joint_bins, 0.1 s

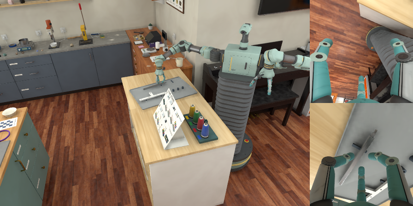R joints 83 113 -113 72 -97 74 64, 76 -764 59, 0 0 -100, 65 76 0, 40, tips 0 -28 146, 24 14 146, -24 14 146. L joints 117 45 -87 113 -109 128 -64, 404 205 378, 0 0 -100, 0 -100 0, 142, tips 0 82 147, 71 -41 147, -71 -41 147. Torso joints 439. Base. Camera 1945 140 1232, -73 -38 -57, -43 90 -5

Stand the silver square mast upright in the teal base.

132 126 121 126 131 123 129 72 128 128 128 128 128 128 128 128 128 128 128 128 128 128 128 128 255 128 128 128 128 128 128 128 128 128 128 128 128 128
